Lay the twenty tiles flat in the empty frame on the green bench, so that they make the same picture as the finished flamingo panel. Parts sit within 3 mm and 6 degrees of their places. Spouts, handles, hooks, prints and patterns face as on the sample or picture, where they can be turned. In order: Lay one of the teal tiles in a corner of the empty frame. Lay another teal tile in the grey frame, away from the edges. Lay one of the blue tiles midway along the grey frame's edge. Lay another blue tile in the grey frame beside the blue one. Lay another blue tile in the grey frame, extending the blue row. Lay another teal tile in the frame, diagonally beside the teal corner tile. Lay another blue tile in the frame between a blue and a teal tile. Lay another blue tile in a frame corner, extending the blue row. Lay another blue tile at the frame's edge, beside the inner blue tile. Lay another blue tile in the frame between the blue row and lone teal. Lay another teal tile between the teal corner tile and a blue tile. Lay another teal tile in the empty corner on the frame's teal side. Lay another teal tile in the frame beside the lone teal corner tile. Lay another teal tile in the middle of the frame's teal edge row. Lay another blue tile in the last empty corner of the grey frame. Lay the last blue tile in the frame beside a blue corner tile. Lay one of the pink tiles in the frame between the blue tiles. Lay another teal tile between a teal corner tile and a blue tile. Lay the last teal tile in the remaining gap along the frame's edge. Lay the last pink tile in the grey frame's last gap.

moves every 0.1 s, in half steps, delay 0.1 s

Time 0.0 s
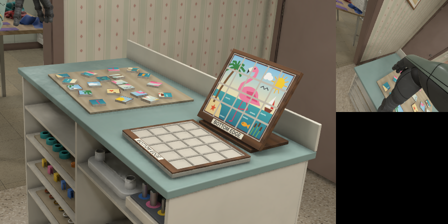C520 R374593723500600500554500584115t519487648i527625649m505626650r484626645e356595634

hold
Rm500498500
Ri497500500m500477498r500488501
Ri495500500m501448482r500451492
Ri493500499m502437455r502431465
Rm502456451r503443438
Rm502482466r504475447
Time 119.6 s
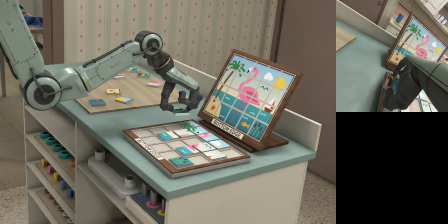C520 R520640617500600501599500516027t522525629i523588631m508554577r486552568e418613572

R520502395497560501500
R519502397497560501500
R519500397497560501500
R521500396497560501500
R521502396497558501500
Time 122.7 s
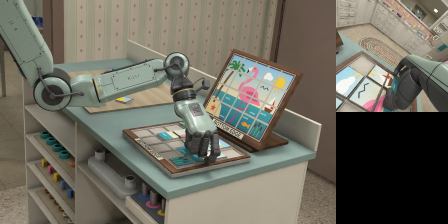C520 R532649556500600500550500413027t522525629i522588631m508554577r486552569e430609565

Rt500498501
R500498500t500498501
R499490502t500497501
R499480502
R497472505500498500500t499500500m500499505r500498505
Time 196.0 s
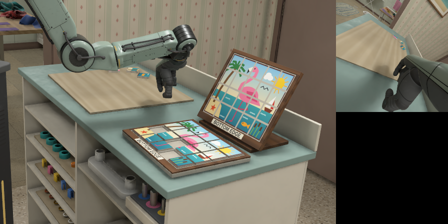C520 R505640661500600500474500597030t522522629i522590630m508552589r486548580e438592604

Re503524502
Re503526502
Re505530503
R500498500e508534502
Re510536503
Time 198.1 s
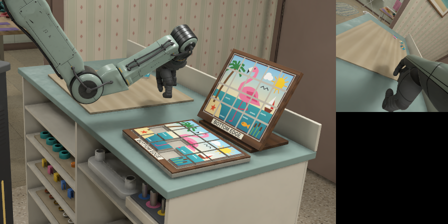C520 R505640662500600500475500597030t522522629i522590630m508552589r486548580e444617607

R480500563500506500500
R473500587500506500500
R470500603500508500500
R467500611501510498500
R465502612501510498500
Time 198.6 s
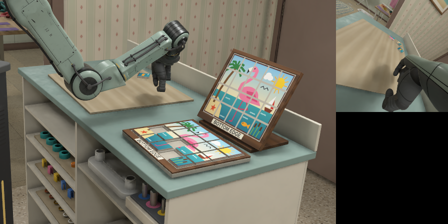C520 R499640681499600499480501598030t522522629i522590630m508552589r486548580e442617614

R465500612501510498500
R466500613503510499500
R466500613503510499500
R466500613503510499500
R466500613503512499500
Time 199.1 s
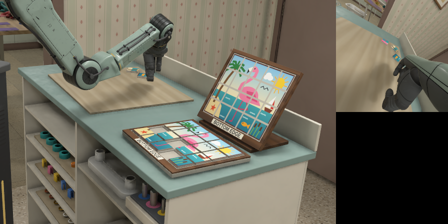C520 R490640712500600499489501599030t522522629i522590630m508552589r486548580e439613628

R465500615501512498500
R466500613501510498500
R466500613503510499500
R466502613503510499500
R466506610503510499500
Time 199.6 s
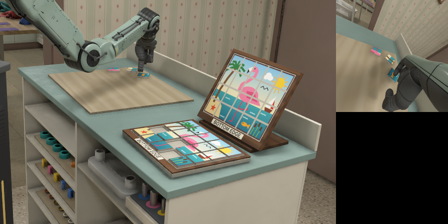C520 R479641746499600499500501600030t522522629i522590630m508552589r486548580e436600650

R469510601503510499500
R474512589502508497500
R479512574504506498500
R483514558503506499500
R490514539
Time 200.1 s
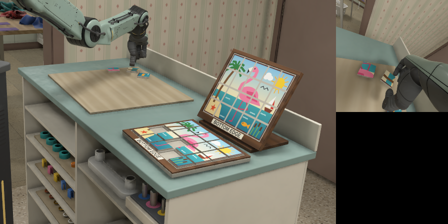C520 R471644770499600499507501600030t522522629i522590630m508552589r486548580e434584665

R497508520
R499506506
hold
hold
hold
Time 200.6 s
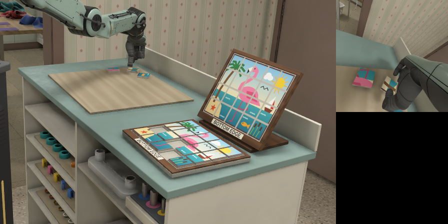C520 R470646774500600499508501600030t522522629i522590630m508552589r486548580e434580667

R503510499501502498500
R504520500501504498500
R502524501
R500520500
R500518500
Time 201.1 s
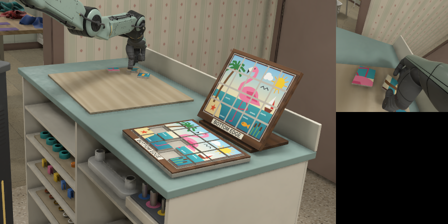C520 R471650774500600500510500600030t522522629i522590630m508552589r486548580e434580667

R500512500
R500506500
hold
hold
hold
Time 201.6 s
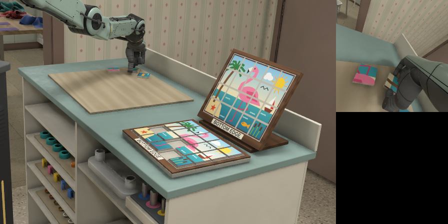C520 R471652774500600500510500600030t522522629i522590630m508552589r486548580e434579668

R500500500500502500500t500503500i500497500
Rt500505499i500495500
Ri501495500
Rt499501500i500498499
Rt500502500i501497499m500500498r500500498
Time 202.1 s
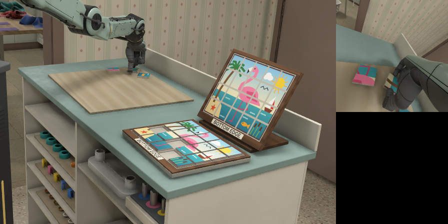C520 R471652774500600500511500599027t522524629i522587631m508552589r486548580e434580668

Rt501504499i501495499m500500497r500500497
R500494500m500500497r500500497
R500484500m500500497r500501497
R501470494500502500500
R501456482500506500500t500506499i501493498m500500497r500501497
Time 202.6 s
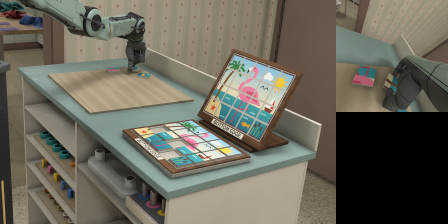C520 R471648774500600500511500599026t523525629i522587631m508552585r486549575e434582666

R505456468500512500500
R508470456500518500500t500507498i501492497m500501497r500501497
R511482448500522500500
R510488445499524502500t500509497i501491497m500500497r500501498
R509492454499520502500
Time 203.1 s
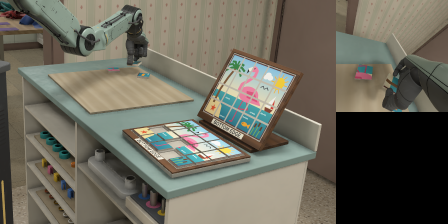C520 R473641762500600501528499596027t523524630i522587631m508553581r486550571e430598656

R506496466498514499500t500510497i501490497m500500498r500500498
R504500482498508499500
R501502494t500511497i502489496m500501498r500501498
hold
hold
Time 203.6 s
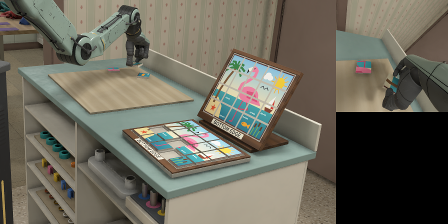C520 R474640757501600500535500594027t523525630i522587631m508554578r486551569e428602653

hold
R500500500t500512496i501488495m500500498r500500499
Re498492499
Re499484497
Re498476496
Re497472493
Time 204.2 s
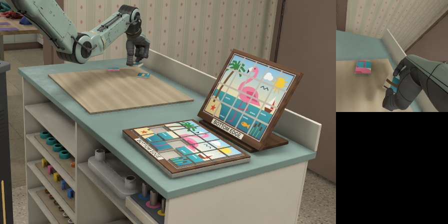C520 R474640757501600500535500594027t523524630i522587631m508554576r486552568e428598652

Re496468495
Re498470496
Re498474496
Re499480497
R500498500
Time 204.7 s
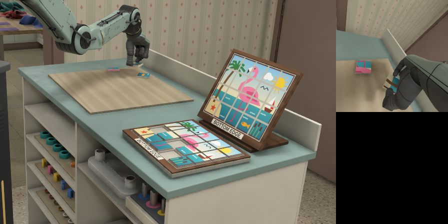C520 R474640757501600500535500594027t523524630i522587631m508554575r486552568e428590651

hold
hold
hold
hold
R500500493500504500500
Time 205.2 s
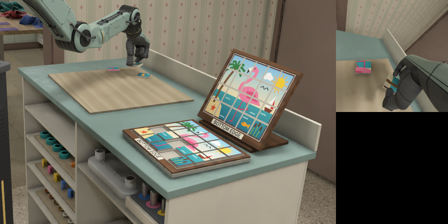C520 R474640757501600500535500594027t523524630i522587631m508554575r486552568e428590651

R503500480500508500500
R508500456500518500500
R514498431500530500500
R518500405500540500500
R521498389500546500500
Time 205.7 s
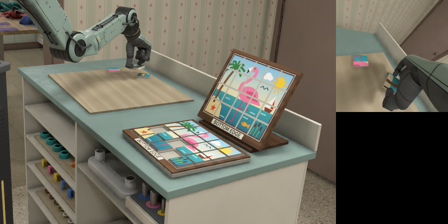C520 R477640743501600501554499584027t523524630i522587631m508554575r486552568e423600640

R522500380499550502500
R521500377499554502500
R522500375497554501500
R523500374497554501500
R525502375497554501500
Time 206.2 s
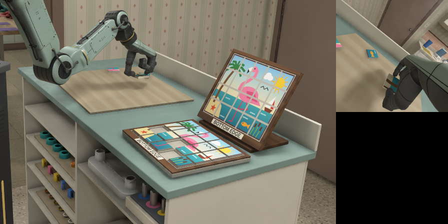C520 R483640709500600502588499548027t523524630i522587631m508554575r486552568e415612621

R523502374497554501500
R523500374497554501500
R523500374497554501500
R525500375497554501500
R525500375497554501500
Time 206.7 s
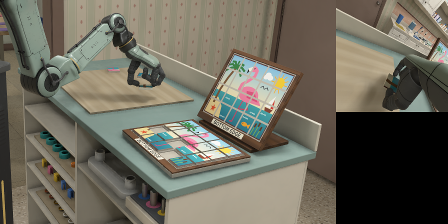C520 R490640675500600502600500499027t523524630i522587631m508554575r486552568e410617608

R523500374497554501500
R523500374497554501500
R523502374496554500500
R523500374496554500500
R523502374497556501500
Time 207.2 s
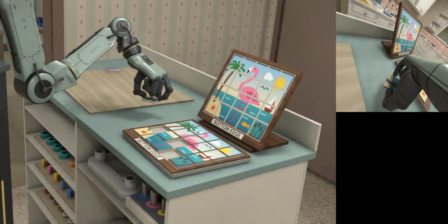C520 R497640640500600501587500451027t523524630i522587631m508554575r486552568e408618600

R525506375497554501500
R523510381497550501500
R521514389497548501500
R516516412497540501500
R513514436497528501500
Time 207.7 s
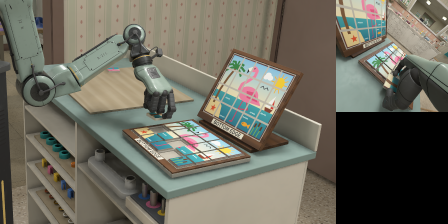C520 R502643610500600501557501418027t523524630i522587631m508554575r486552568e411618596

R508512463498516499500
R504508482498508499500
hold
hold
R500500500498500499500
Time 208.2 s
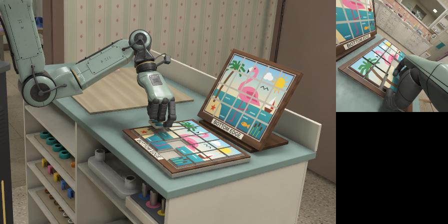C520 R504645605500600501550501413027t523524630i522587631m508554575r486552568e411618595

hold
R500502500
R500508500
R502514501499500502500
R502516501
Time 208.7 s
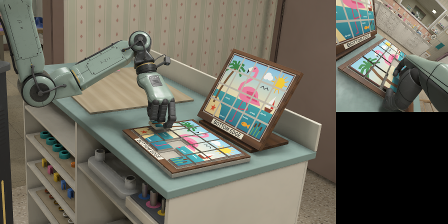C520 R504647604500600500550500413027t523524630i522587631m508554575r486552568e411618595

R500516500
R497512501
R500508500
hold
hold
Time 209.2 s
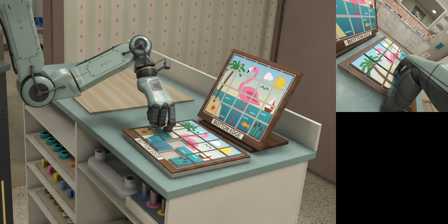C520 R504649604500600499550499413027t523524630i522587630m508554575r486552568e410618595

Rt500509497i502490497
Rt500504499i501496499
Rt500499500i500501500
hold
Rt500499500
Rt500498500i500502501
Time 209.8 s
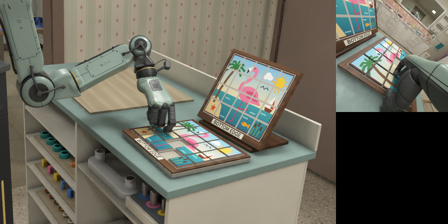C520 R504650604500600499550499413028t523524630i522587630m508554575r486552568e410618595

Ri500503501
R500498500
R500492500i499504501
R501482503
R500472507i500501500m500499505r500498504
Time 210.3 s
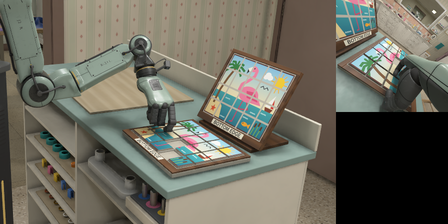C520 R504648605500600499550500413031t523522630i522590630m508554575r486552568e411618595

R498470522500496500500t499501499i500499500m500498508r500497507
R495472544500492500500m500499510r500497508
R489476575500486500500m500500507r500499507
R487482602500482500500m500501505
R486492618502480501500m500500503r500500503
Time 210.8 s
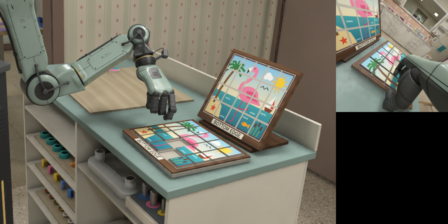C520 R503641614500600499555499416030t522522629i522590630m508552586r486548577e413618598

R487498625502478501500
R486500627502478501500
R485500629502476501500
R484502626502476501500
R484502626502478501500m500500501
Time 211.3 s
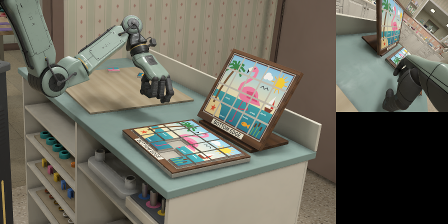C520 R498640652500600499572499431029t522523629i522590630m508552589r486548579e418614613

R485500629502478501500
R485500629502478501500
R485500629502476501500
R486500627503476499500
R486500627503478499500
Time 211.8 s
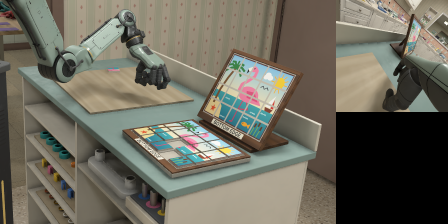C520 R493640686500600498585499448029t522523629i522590630m508552590r486548579e421606632

R486500627502478501500
R486500623502478501500
R488500612503480499500
R490500590504484500500
R492498563504488500500
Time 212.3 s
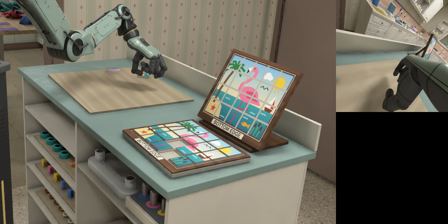C520 R489641716500600498593499464029t522523629i522590630m508552590r486548579e423596647

R496500537503492499500
R500500519
R500500507502498501500
hold
hold
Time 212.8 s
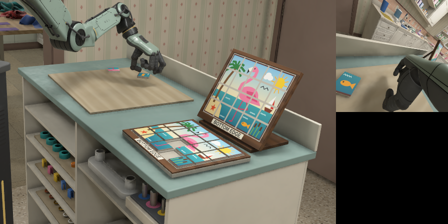C520 R488640726500600500595500470029t522523629i522590630m508552590r486548579e423591653

hold
hold
hold
R500498500e499508502
Re501516503
Re501522503
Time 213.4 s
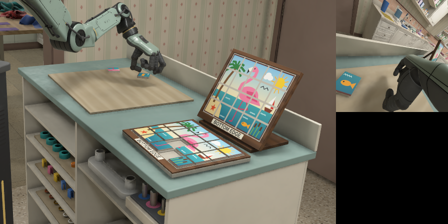C520 R488640726500600500595500470029t522523629i522590630m508552590r486548579e423593653

Re502526504
Re501528505
Re503530507
Re503532507
Re502532508
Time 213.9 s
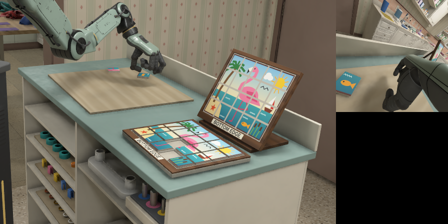C520 R488640726500600500595500470029t522523629i522590630m508552590r486548579e424601654

Re504530509
Re504530509
Re504530509
Re504530509
Re504526509
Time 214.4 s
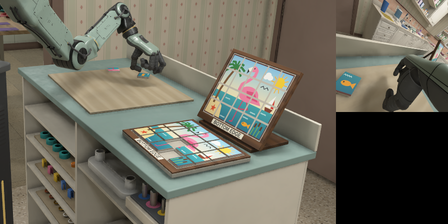C520 R488640726500600500595500470029t522523629i522590630m508552590r486548579e424609656

R500500500e503520507
Re503514507
Re501512505
R500502500
hold
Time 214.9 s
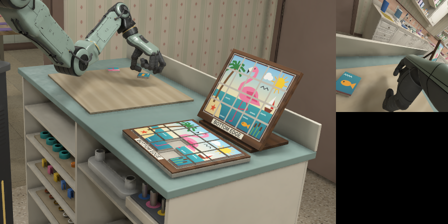C520 R488640726500600500595500470029t522523629i522590630m508552590r486548579e425613658

hold
R498502511500498500500
R497502528500496500500
R493500561500490500500
R489500592500484500500
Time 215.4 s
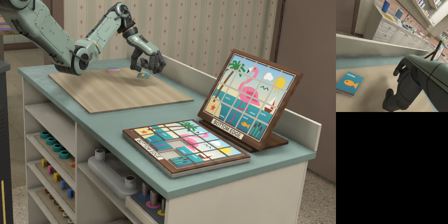C520 R488641731500600500596500472029t522523629i522590630m508552590r486548579e425609662

R488504593501484498500
R492510579501486498500
R492514570503486499500
R494516555503488499500
R496520537
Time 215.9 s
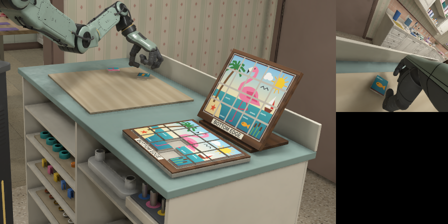C520 R485643753500600499599500486029t522523629i522590630m508552590r486548579e425592673

R496516521503496499500
hold
hold
hold
R500510500
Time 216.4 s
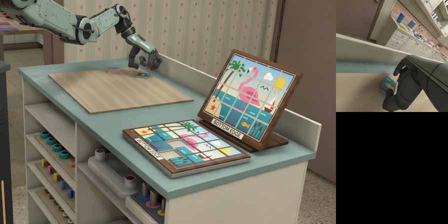C520 R484645757500600500599500489029t522523629i522590630m508552590r486548579e425590675

R500522500
R500524500499502502500
R500522500
R502516501
R500512500
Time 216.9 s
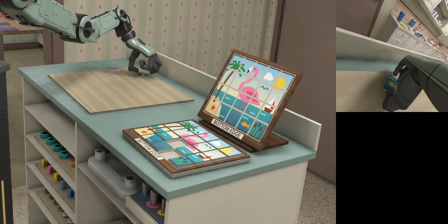C520 R484650757500600500599500488029t522523629i522590630m508552590r486548579e425588675

hold
R500502500
hold
R500500500
Rt500501500i500499500
Rt501505500i501495500
hold
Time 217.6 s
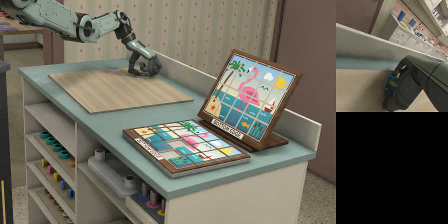C520 R484652757500600500599500488029t522523629i522590630m508552590r486548579e425588676

Rt500499501i500499500
Rt500502499i500497498m500500498r500500499
Rm500500497r500501497
Rt500504499i500496499m500500496
R500494500t500504499m500500497r500501497
R501486498i501494499m500500497r500500497
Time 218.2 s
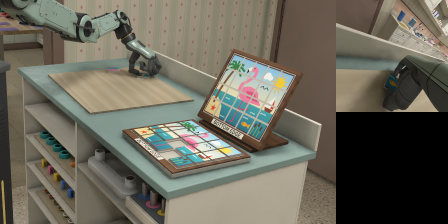C520 R484651757500600500599500488026t522525629i522587630m508552586r486549576e425588676

R499474495t500505498m500500497r500500497
R498468487500498500500
R497470475500496500500t500507498i501492498m500501497r500501498
R497476463500496500500
R496480457500496500500t500508498i501491497m500501497r500501498
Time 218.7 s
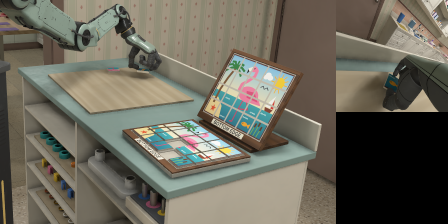C520 R484644752500600500599500490027t522525629i522587631m508553581r486550572e424598670

R495482450500496500500
R493488439499496502500t501509497i502490496m500500498r500501498
R491492434497494501500
R491492431498494499500t501510497i502489496m500500498r500501498
R487494422498494499500
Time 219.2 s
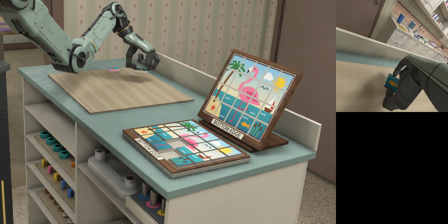C520 R482640735500600501600500495027t523525629i523587631m508553578r486551570e422615658

R485500413499492502500
R482502407499490502500t500511496i501488496m500501498r500500498
R479500400497490501500
R474500393497490501500
R471502386497488501500
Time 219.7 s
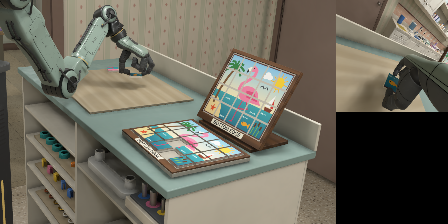C520 R476640709500600501600500504027t523525629i522587631m508554576r486552567e417631638

R470502381497488501500
R468502380497486501500
R469502378497486501500
R472502377497484501500
R479500377499482502500
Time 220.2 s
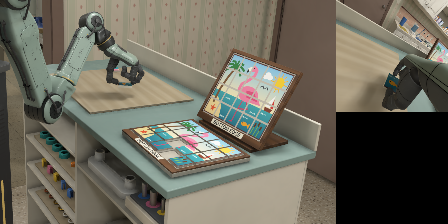C520 R468640676501600501598499518027t523525629i522587631m508554576r486552567e409644613

R491500380499482502500
R507502385497484501500
R522502399497486501500
R533502412497488501500
R538502422497490501500
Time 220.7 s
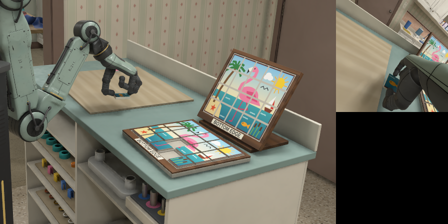C520 R470640649500600501595500532027t523525629i522587631m508554576r486552567e402647596

R541500424498490499500
R545500427498492499500
R545500427498494499500
R549500424500494500500
R548500421500494500500
